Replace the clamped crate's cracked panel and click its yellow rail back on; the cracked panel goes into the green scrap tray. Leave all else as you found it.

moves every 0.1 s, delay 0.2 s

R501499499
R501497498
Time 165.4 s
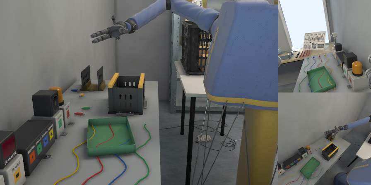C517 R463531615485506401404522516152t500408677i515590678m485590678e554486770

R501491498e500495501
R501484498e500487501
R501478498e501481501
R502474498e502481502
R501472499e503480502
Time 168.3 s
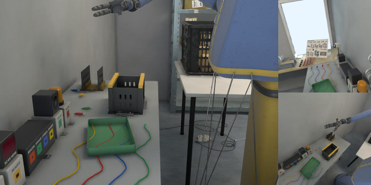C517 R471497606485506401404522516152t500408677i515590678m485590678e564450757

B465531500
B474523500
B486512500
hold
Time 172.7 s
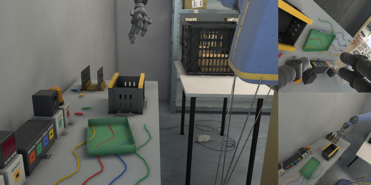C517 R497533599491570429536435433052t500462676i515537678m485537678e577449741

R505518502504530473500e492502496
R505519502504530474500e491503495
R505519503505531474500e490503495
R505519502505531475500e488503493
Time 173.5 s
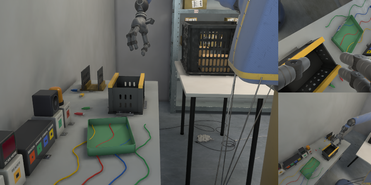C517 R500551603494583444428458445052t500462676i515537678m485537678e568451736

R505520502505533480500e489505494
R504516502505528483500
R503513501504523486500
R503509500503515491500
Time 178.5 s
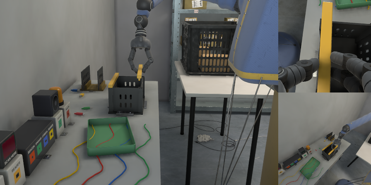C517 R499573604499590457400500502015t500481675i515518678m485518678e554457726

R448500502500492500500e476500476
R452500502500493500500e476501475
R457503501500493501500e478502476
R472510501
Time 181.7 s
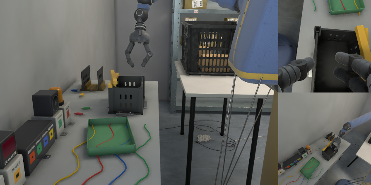C517 R502566602492590458400494507035t500470677i515528678m485528678e559454729

hold
hold
hold
R501503499t500506500i500495500m500495500
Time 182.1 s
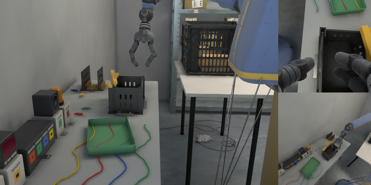C517 R504566602491590458401494508035t500470677i515528678m485528678e559455730

R502509500
R502519501t500506500i500495500m500495500e498511501
R501528503t500506500i500495500m500495500
R502537504t500506500i500495500m500495500
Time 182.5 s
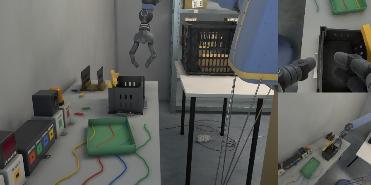C517 R504569603491590458400494508026t500475677i515525678m485524678e559457730

R502541505t500506500i500495500m500495500e496527504
R502539503t500506500i500495500m500495500e495524502
R501532501t500506500i500495500m500495500e495521500
R502523500t500506500i500495500m500495500
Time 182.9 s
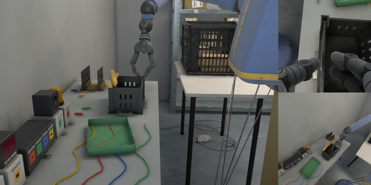C517 R504585605492590458400495508014t500482677i515519678m485519678e556466730

R501513499t500506500i500495500m500495500
R501505499t500506500i500495500m500495500
Rt500501500i500495500m500494500
Rt500506497i500496498m500495498
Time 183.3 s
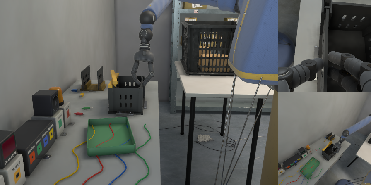C517 R504594605492590458400494508003t500488677i515514678m485514678e555471730

Rt500517491i500487494m500487494
Rt500529484i500480490m500480490
Rt500531482i500477489m500477488
Rm500477488
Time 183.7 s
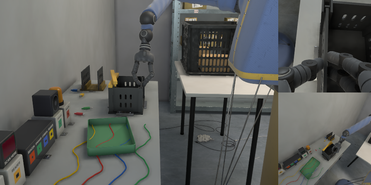C517 R505594605491590458400494508000t500489677i515512678m485512678e555471730

hold
R500498499i500477489
R500493498
R501486498
R501475499
R501466499e509480503
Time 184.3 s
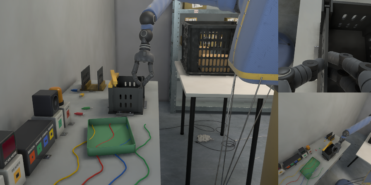C517 R504593605491590458400494508000t500490676i515512678m485512678e555470730

R501456498e511474503
R501451498e512474502
R500449499e514473503
R500449499e514473502
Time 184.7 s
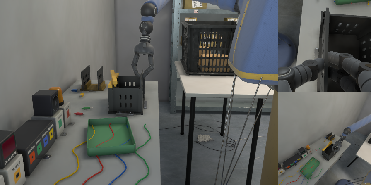C517 R505578605491590458401494508000t500490676i515512678m485512678e560460732

R499448495e512473500
R497452488500499500500e505476495
R490464473500497503500e490481484
R483480458500496505500e474488472
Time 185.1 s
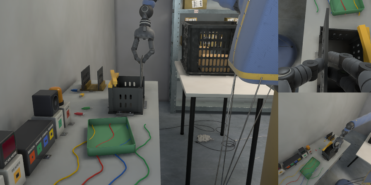C517 R504557604491590458401494508000t500490676i515512678m485512678e564448731

R479493448500495506500e465494466
R479499445500495506500e463498464
R479501446499495507500e465501464
R480501446499495507500e467502464
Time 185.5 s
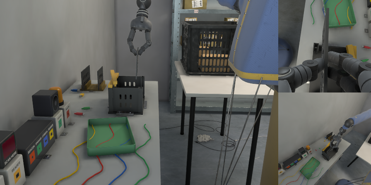C517 R497549587488589457401487502000t500490676i515512678m485512678e550443716

R480500447499495508500e468503461
R480501447499496508500e470503460
R479502446499496507500e471504459
R479504446499496507500e472507458
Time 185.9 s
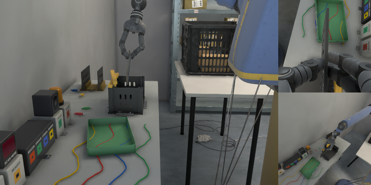C517 R488550565483588455403478495000t500490676i515512678m485512678e537442698

R479507447499496507500e473510458
R479511448499496506500e474513458
R480516450499497505500e475517458
R481521452500497504500e476521458
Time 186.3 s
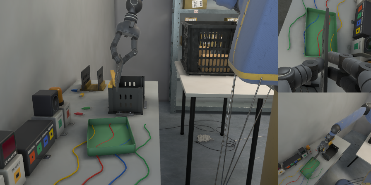C517 R479552543478586454405470489000t500490676i515512678m485512678e525445679

R482527455500498504500e477526459
R484531458e479528460
R485536461499500502500e481531462
R485537463
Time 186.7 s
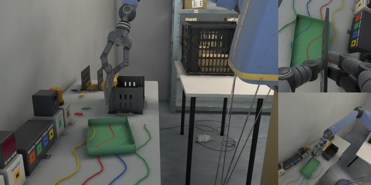C517 R471562523476585453407466485000t500490676i515512678m485512678e516453660

R487535468e484546472
R489529473e488545481
R493522482
R496513488
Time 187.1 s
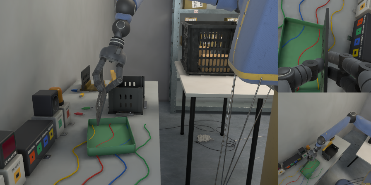C517 R465577508476585452407465485000t500490676i515512678m485512678e510468647

R499504494
hold
hold
hold
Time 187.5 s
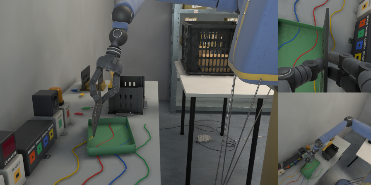C517 R463582504475584452408465486000t500490676i515512678m485512678e509472644

hold
R500500500
hold
hold
hold
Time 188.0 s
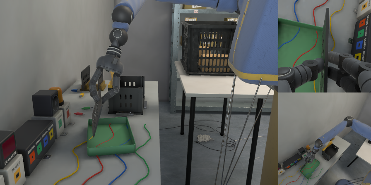C517 R463582504475584452408464486000t500490676i515512678m485512678e509472645

R501503499
R501508499
R500516498
R499521498e498516498
R500524498e498517497
